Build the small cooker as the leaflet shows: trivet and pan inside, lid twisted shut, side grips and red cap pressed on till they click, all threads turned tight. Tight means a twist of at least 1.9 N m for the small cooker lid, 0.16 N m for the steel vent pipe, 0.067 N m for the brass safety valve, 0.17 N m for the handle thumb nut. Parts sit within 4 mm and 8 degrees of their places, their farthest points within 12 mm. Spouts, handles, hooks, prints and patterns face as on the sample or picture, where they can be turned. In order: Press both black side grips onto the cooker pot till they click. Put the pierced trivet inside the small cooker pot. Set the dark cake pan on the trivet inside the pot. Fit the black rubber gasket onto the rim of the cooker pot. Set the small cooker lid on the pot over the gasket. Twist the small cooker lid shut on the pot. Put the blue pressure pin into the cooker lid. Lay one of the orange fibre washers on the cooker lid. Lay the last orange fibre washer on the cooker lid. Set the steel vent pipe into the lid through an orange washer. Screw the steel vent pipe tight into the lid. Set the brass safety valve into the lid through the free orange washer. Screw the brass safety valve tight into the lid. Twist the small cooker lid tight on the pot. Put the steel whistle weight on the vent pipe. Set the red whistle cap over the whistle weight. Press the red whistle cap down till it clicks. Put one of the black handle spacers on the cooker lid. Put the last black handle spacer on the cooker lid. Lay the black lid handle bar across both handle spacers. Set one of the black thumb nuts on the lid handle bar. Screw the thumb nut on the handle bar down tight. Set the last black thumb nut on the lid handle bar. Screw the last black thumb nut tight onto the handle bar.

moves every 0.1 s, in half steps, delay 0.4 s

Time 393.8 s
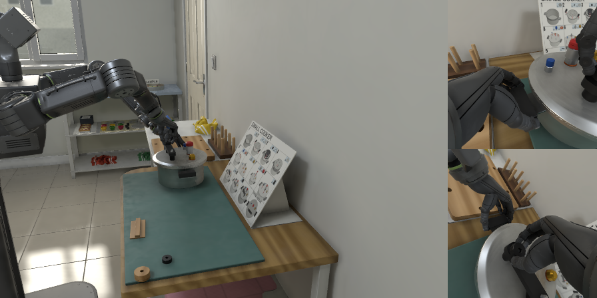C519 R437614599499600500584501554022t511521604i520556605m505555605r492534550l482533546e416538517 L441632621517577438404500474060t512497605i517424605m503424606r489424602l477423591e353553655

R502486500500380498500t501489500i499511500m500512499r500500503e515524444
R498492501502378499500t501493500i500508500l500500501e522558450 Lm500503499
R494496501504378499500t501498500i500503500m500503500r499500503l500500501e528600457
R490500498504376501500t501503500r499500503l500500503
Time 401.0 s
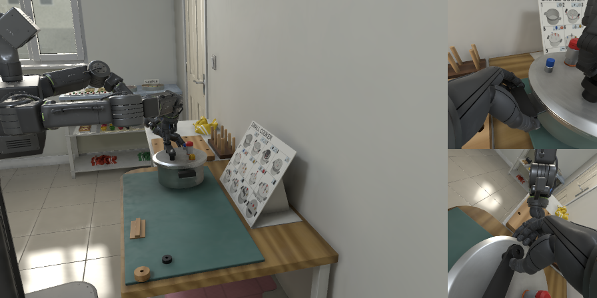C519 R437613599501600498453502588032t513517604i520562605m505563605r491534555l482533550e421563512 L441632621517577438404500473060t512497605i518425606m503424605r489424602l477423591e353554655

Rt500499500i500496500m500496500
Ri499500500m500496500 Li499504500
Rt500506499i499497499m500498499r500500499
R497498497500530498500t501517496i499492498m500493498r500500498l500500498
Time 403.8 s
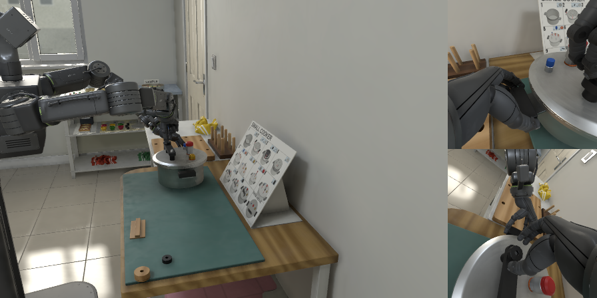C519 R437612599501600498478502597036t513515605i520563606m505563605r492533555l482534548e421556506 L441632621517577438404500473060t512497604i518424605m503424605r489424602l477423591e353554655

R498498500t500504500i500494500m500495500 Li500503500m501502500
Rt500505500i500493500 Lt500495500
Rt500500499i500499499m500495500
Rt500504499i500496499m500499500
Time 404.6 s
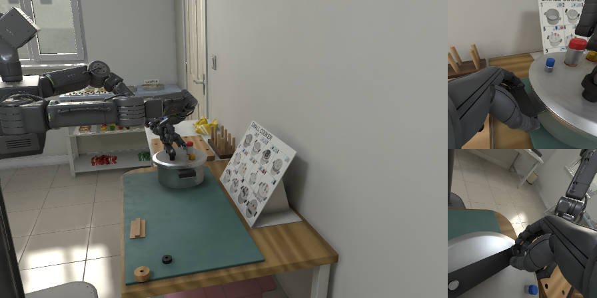C519 R437613599499600500421500561022t513520604i520555606m505556606r492533555l482533550e419564524 L441632621517577438404500473060t513497604i518424605m504424605r489424602l477423591e353554655

R497498497500596500500r500500498l501500498
R496498499502600500500i497484494r500500498
R496498499502602500500r500500498l500500498e498436454
R498496500502602500500 Lm499502499
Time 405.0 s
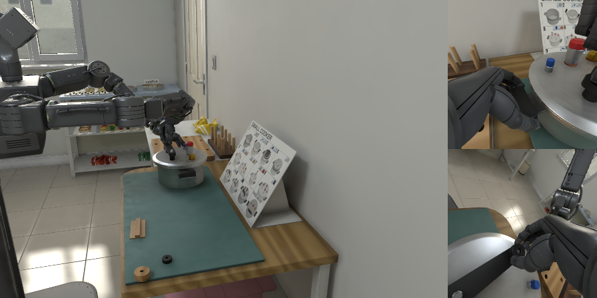C519 R437614599501600499439501579018t513523604i521553606m504555605r492534553l482533548e421562516 L441632621517577438404500474060t513497604i518424605m504424605r489424602l477423591e353554655

R500496500502600500500r500500498l500500498
R502496499502600500500e479410522
R502496499502600500500e482436527 Lt500495501
R500496498502600500500
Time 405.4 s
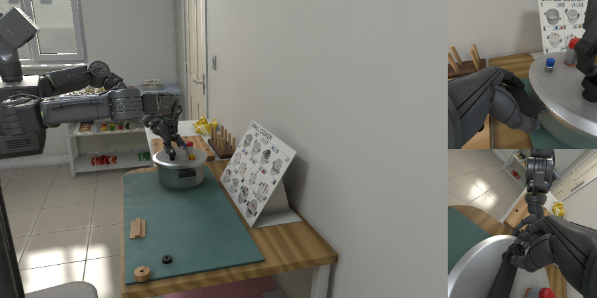C519 R437614599500600499501501600018t512523604i521553606m504555605r492533550l482533545e421552507 L441632621517577438404500474060t513497604i518424605m503424605r489424602l477423591e353554655

R500498498502602499500t503524491i497486495m501489495r500501499l500501499 Li499504500m501503500
R499498498502602499500t501510497i498494498m501495498
R499498498502600499500t500499500i499500500m499500500r500500501l500500501
R497498497502574499500t500499500i500501500m499501500r500499501l500499501 Lt500495500m500503501
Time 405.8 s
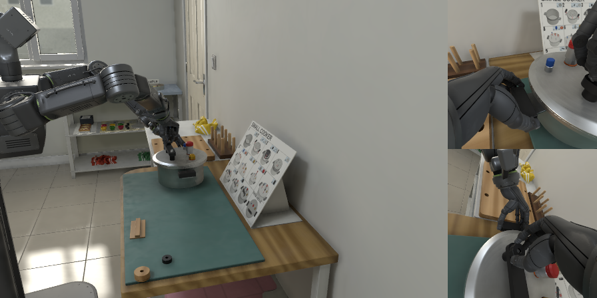C519 R437614599499600499548502587018t513523604i521553606m504554605r492533549l482533544e418539510 L441632621517576438404500474060t513497605i518424605m503424605r489424602l477423591e354554655

R497496497500538498500
R500492498500478500500t500500499i500501500m500501500e501498488 Li500504501
R502486500500422500500t500497500i500503500m500503500e508502455
R502484500500390500500t500492500i500511499m501510500r500500502l500500501
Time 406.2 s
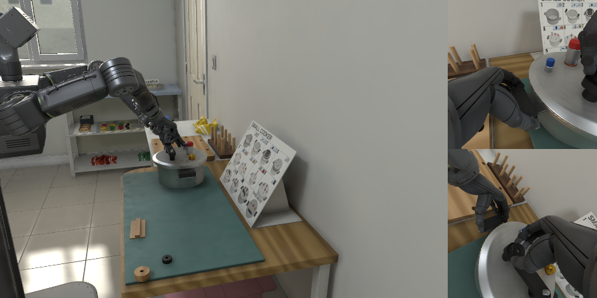C519 R437614599500600500587500549021t513521605i521555606m503556605r492533549l482533545e416537518 L441632621517577438404500474060t513497605i517424605m504424605r489424602l477423591e354553655

R502488500502380499500t500490500i499511499r500500503 Li500504500
R498494501502382499500t500494500i498507499m501506500l500501503
R494496501504382499500t500498500i499502500l500500503e528602457
R490500498504380501500t500503500i499500500m501500500r499501504l500500504 Lt500496500m500503499
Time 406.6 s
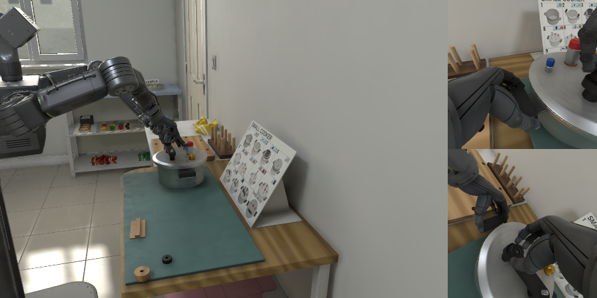C519 R437612599499600499570502572029t512517604i522559606m504560605r492533550l482533545e416537513 L441632621517577438404500474060t513497605i517424606m503424606r489424602l477423591e353553655

R491502494503372503500t501510499i499496500m501497499r499501503l501500502
R495506495503364503500t500503500i500497500m501498500
R499508498503358503500t500504500i500495500m500496500r500500501e494578595
R500508498503366503500t500502501i500496501m500496501e483542619 Lm500502500
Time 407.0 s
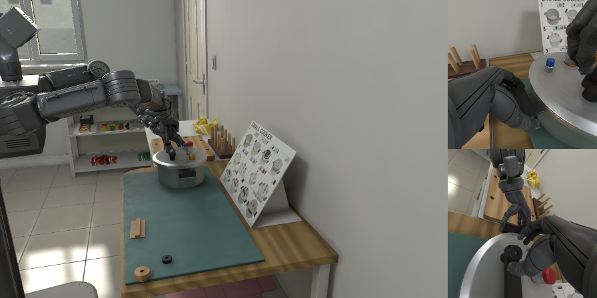C519 R437612599501600498509502600041t512512604i520566605m505566605r492533553l482533549e420550506 L441632621517577438404500473060t513497605i518424605m503424606r489424602l477423591e353554655

R500504500503406503500t500503500i500496500m500496500e480514596
R498500500504450501500t500504500i500495500m500495500
Rt500504500i500494500m500495500
Rt499499500i500495500m500495500 Lt500495500
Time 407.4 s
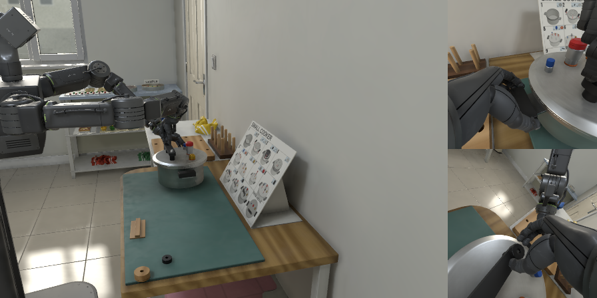C519 R437613599500600499436501577030t513518604i520561605m505562605r492534555l482533550e421564517 L441632621517577438404500473060t512498604i517425605m503425605r489424602l477423591e353554655

Ri500494500m500495500 Li500503500
Rt500504499i500497499m500499499
R499500498498520500500t501516496i499493497m500495497r500500498l500500499
R497498497498552500500t502525492i498488496m499490496l500500498
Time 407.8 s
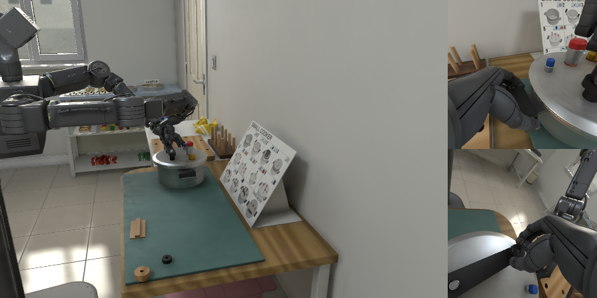C519 R437614599499600501421499561023t513520605i520556606m505556605r492534555l482533550e419564523 L441632621517577438404500474060t513497604i517424605m503424605r489424602l477423591e353554655

R495498497500580500500t503528490i498486495m499488495r500500497e515480426
R494496499500594498500l501500498
R494496499502600499500i498485495m500488495r500500498l501500498
R494496499502600500500t505527490r500500498e499436451
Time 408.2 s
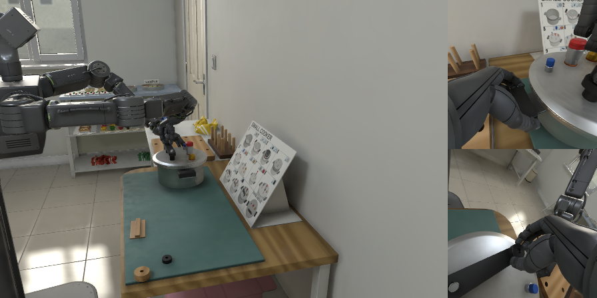C519 R437614599500600499432500573019t512522604i520554605m505554604r492534554l482533548e420564521 L441632621517577438404500474060t513497604i518424605m503424605r489424602l477423591e353554655

R496496499502600500500i497486495r500500498l500500498
R500496500502600500500 Lm501502500
R500496498502600500500t507527489r500500498l500500498e475398521
R500496498502600500500e479428528
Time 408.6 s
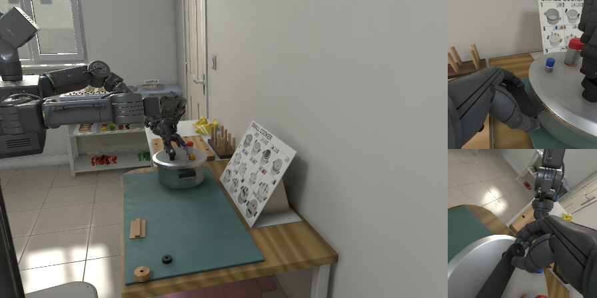C519 R437614599501600499476501597018t510522604i521553605m505554604r492533551l483533546e421556508 L441633621517577438404500474060t513497604i518424605m503424605r489424602l477423591e353554655

R500496498502600500500
R499496498502602499500t504526490m499489495r500501499
R496498499502602499500t501513497i499493498m500495498 Lm500502500
R496498499500602498500t499500500i500499500m501500500r500500501
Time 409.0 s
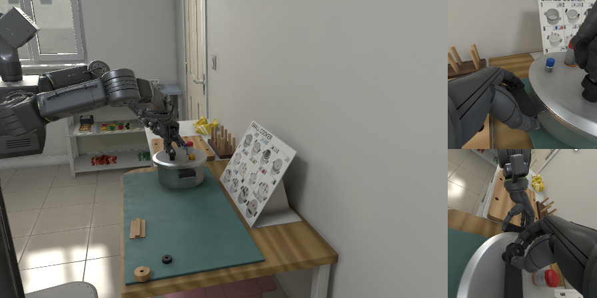C519 R437614599500600499533501595018t512522604i520554605m505554605r492533549l482533544e418540509 L441632621517577438404500474060t513497604i518424605m504424605r489424602l477423591e353554655

R496498499500582498500t500499500i500501500m500501500r500499501
R496498499500548498500t500501500i500499500m500499500 Lm499502500
R498492500500492498500t501501500i499500500m500499500
R502486500500432500500t501499500i500501500m500501500e510504459
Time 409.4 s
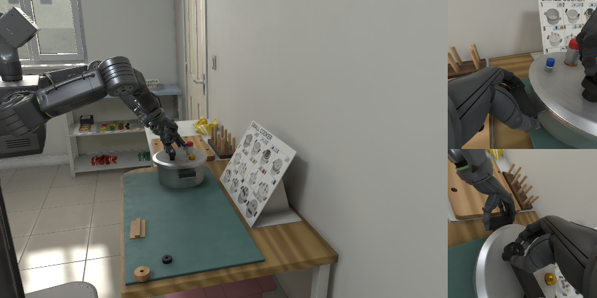C519 R437614599499600500579501561020t512521605i521555606m506555605r492534549l482533544e416536516 L441632621517577438404500474060t513497604i518424605m504424605r489424602l477423591e353554655

R502484500500394500500t501494499i500509499m500507499r500500501l500500501e514512440 Lt500495500
R502486500500382500500t500490499i500511499m500512499r500500502l500499502
R500492502502382499500t500493500i500508500m500509500r500501504l500499504e525564444 Lt500494501
R496496501504380499500t500498500m500504500e533612448
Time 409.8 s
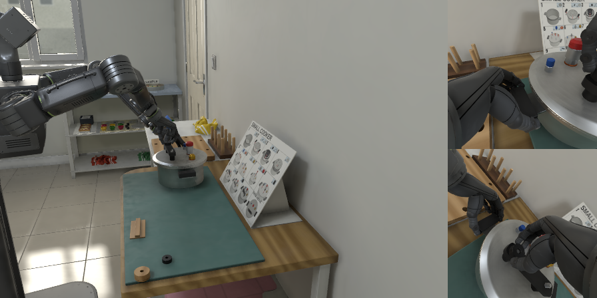C519 R437613599500600499583501556024t512519605i520556606m506556605r492533549l482533544e415536517 L441632621517577438404500474060t513497604i518424605m503424605r489424602l477423591e353554655

R491500496504378501500t500503500i500498500m500497500r500501504l500500504
R492504492502370500500t501509500i499496500m500498500l500501502 Li500504500
R493506494501362502500t500503500i500498500l500501502 Lm501503500
R499508498503358503500t500504500i500495500m500496500
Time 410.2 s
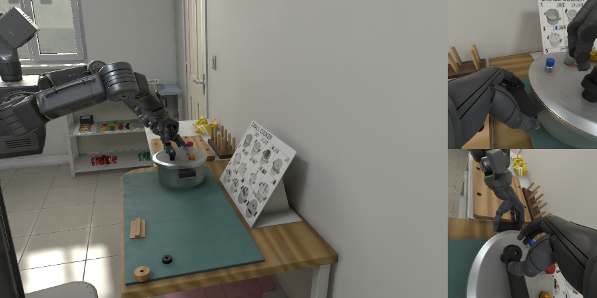C519 R437612600500600498529502596042t512511604i520566605m506567605r492534553l482532548e419544507 L441632621517577438404500473060t513497605i518424605m503424605r489424602l477423591e353554655

R500510498503362505500t500503500i500495500m500496501e482548621 Li500504501
R500506498505400503500i500495500m500496500e481516598 Lt501495500
Rt500503500i500495500m500495500
Rt500503500i500495500m500495500
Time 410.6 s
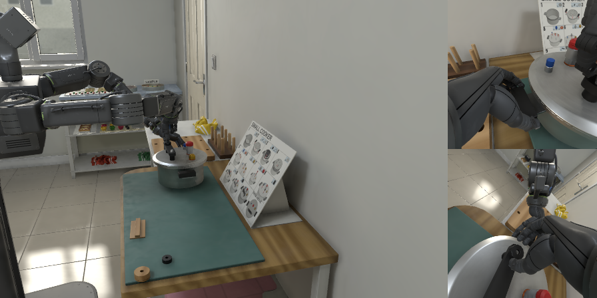C519 R437613599501600498454502589033t513517604i520562605m506563605r492534555l482533550e421563512 L441632621517577438404500473060t512497605i518424605m503424605r489424602l477423591e353553655

Rt499503500i500495500m500496500
Rt499499500i499500500m500495500 Lt500495500i500504500
R499498498498500500500t500506499i499496499m500497499l500500499
Rt502517495i499491497m499493497r500500498l500500498 Lt500495500
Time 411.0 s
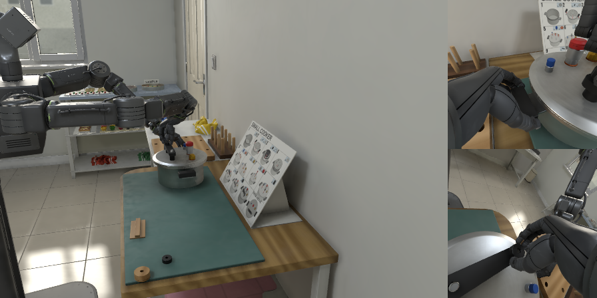C519 R437614599499600501421499562023t513520604i520556606m506557605r492534556l482533550e419564523 L441632621517577438404500474060t513497605i518424606m504424605r489424602l477423591e353554655

Rt503524492i498487496m499490495l501500498
Rt502518494i498489496m499491496r500500497l501500498 Li500504500
R497498497500518498500t501518494i498488496m500491496l501500498 Lm499502501
R496498499500548498500r499500498l500500498 Lm499502500
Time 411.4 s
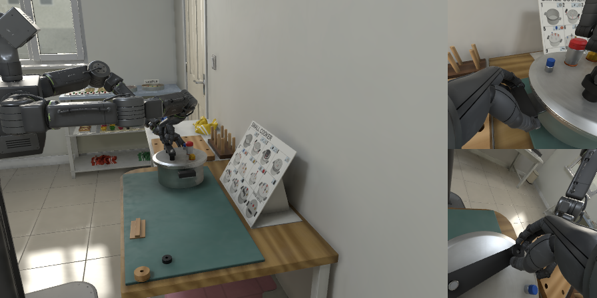C519 R437614599500600500421500561020t513522604i520555606m505556605r492534555l482533549e419564524 L441632621517577438404500474060t513497605i518424606m504424605r489424602l477423591e353554655

R494496499500576500500m500491497r499500498l500500498
R495496497500594500500t502522493m500490497r500500498l500500498e512474421 Lt499495500
R497496497502600500500t503524491i498487496m500489496r500500498
R496498499502600500500t504527489i498486495m500487494r500500498l500501498e501442445 Li499503500
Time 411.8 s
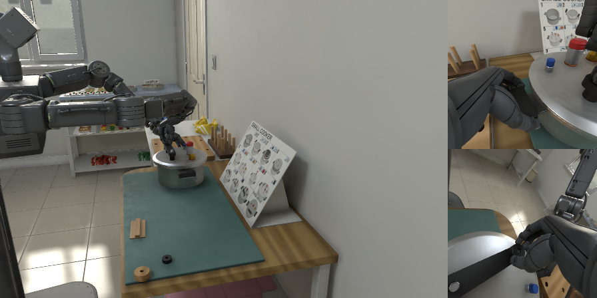C519 R437614599500600500431501573019t513522604i520554605m505555605r492534552l482533547e420564520 L441632621517577438404500474060t513497605i518424605m503424606r489424602l477423591e353554655

R498496500502600500500t504526490r500501498 Lt500495500
R500496500502600500500i497486495r500501498
R500496500502600500500l500501499 Lm501502500
R502496500502600500500e476414531
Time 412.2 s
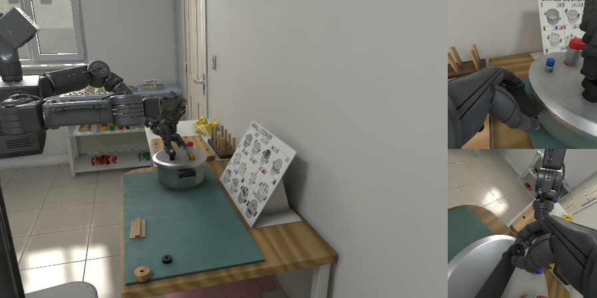C519 R437614599500600499474501597018t512523604i521554605m505555605r492534550l482534545e421558508 L441632621517577438404500474060t512497604i518424605m503424605r489424602l477423591e353554655

R500496498502600500500 Li500504500
R500496498502600499500m499488495r500501499
R499498498502602499500t502514496i498493498m500494498
R499498498502602499500t499500500i500499500m501500500r500499500 Li500504500
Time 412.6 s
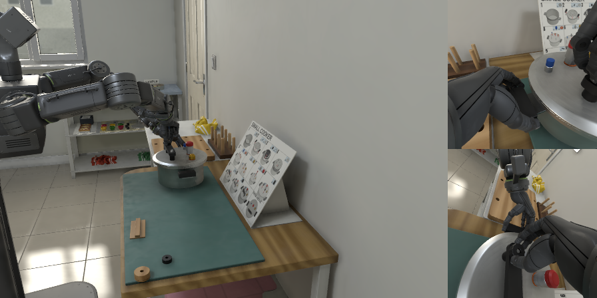C519 R437614599500600499531501595018t513523604i521554605m505555605r492535548l482535543e419542508 L441632621517577438404500474060t512497604i517424605m503424605r489424602l477423591e353554655

R497498497500584498500t500499500i500501500m501501500r500499501
R497498497500552498500t500499500i500501500m500501500
R499492498500498500500e500498502
R502486500500436500500t500499500e507500463 Li500503500
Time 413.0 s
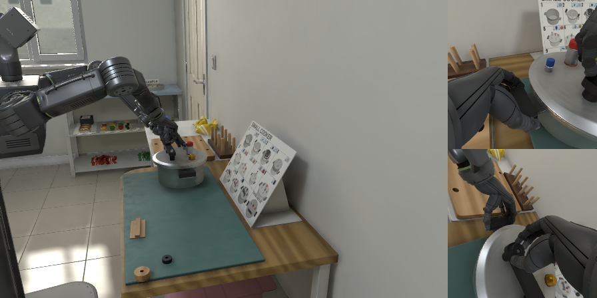C519 R437614599499600500583501556021t513521604i521555606m506556605r492535547l482535543e416536516 L441632621517577438404500474060t513497604i517424605m504424605r489424602l477423591e353554655

R502484500500396500500t500494500i500507500m500506500r500500501l500500501e514510442
R502488500502382500500t500490500i499510500m500510500r500500502l500498502
R500492502502382500500t500493500m500507500r500500504l501497503
R495496503504380499500t500497500r500499503l501499504e533610448
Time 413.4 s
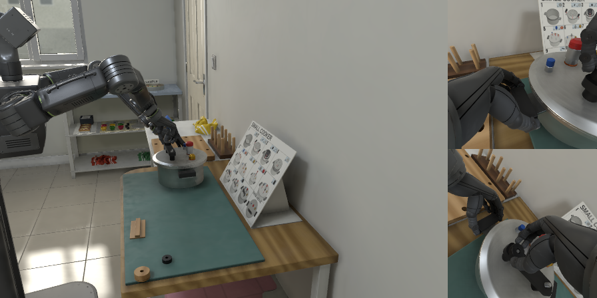C519 R437613599499600499584501555024t513520604i521556606m506557605r492535548l482535543e415536517 L441632621517577438404500474060t513497604i518424605m504424605r489424602l477423591e353554655

R490498498504378499500t500503500i500498500m500498500r500500502l500500503 Lt500495501
R491502494504370501500r500500502l500500502 Lm499502500
R494506492503364503500t500503500i500497500r500500504l500500503 Lt500494501i500504501m499502500
R499508496503358503500t500505500i500494500m500495500 Lt500494500m500502499
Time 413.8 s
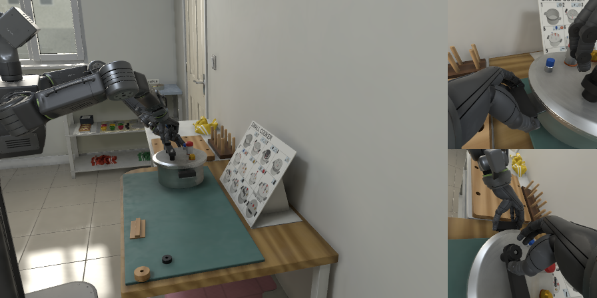C519 R437612600500600498522502598040t512512604i520566606m506565605r492534552l482533547e419543508 L441632621517577438404500473060t513497604i518424605m504424605r489424602l477423591e353554655

R502510499503360503500i500494500e483550617
R500506500505396503500t500504500i500493500m500495500e480520602
R498500500503442503500t500504500i500493500m500495500
Rt500504500i500493500m500495500
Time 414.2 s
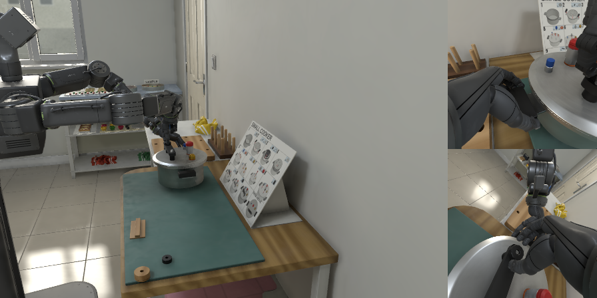C519 R437613599501600498456502590033t512516604i520562606m506562605r492534555l482533550e421562511 L441632621517577438404500473060t512497605i518424605m503424605r489424602l477423591e353553655

Rt500499500i499497499m500495500
Rt500501500i499497499m500499500
Rt501511498i499492498m500496498r500500499l500500499
R499500498500510498500t502522493i498487496m499491496r500500497l500500498 Lm500503501
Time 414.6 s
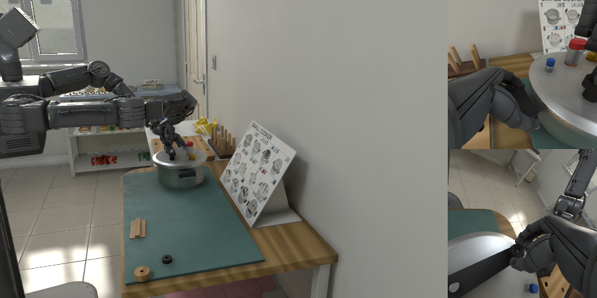C519 R437614599499600500421499561022t513520605i521554606m506556605r492534556l482533550e419565523 L441632621517577438404500474060t513497605i518424606m503424605r489424602l477423591e353554655

R499500498500528498500t503529489i497483494m499487494l501500498 Lt500495500i500504500
R499498498500548500500r500500497l501500498
R498498500500558500500i497483493m500486494l501500498
R498498500500562500500r500500498l500500498e508482446 Le505500495
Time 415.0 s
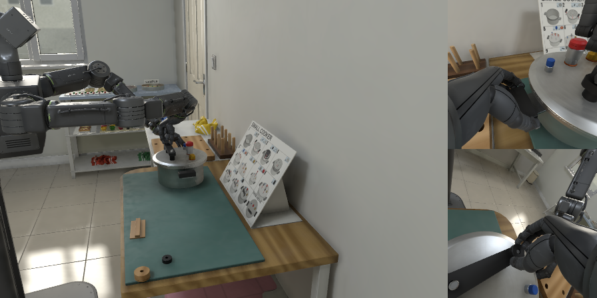C519 R437614599500600500423500563019t513522604i521553606m505555605r492534554l482533549e419565523 L441632621517577438404500474060t513497605i518424606m503424605r489424602l477423591e353554655

R498498500500564500500r500500498l500500498
R499498498500564500500
R499498498502564500500i497484494r500500498l500500498
R499498498502564500500e499460469 Lm500502499
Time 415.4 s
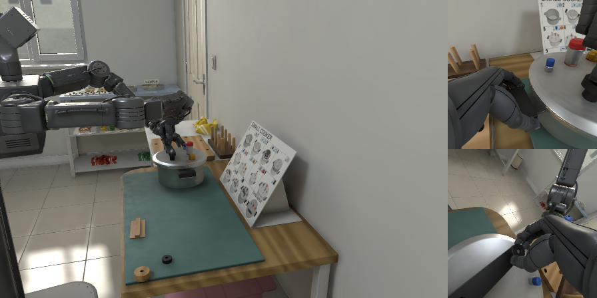C519 R437614599500600500443500582018t513522604i521552606m506554605r492534552l483533547e421563515 L441632621517577438404500473060t513497604i518424605m503424606r489424602l477423591e353554655

R499498498502564500500
R499498498500564500500t504528489m498486494r499501498l500501499 Li500504499
R499498498500564500500
R500498498500564500500e484426515
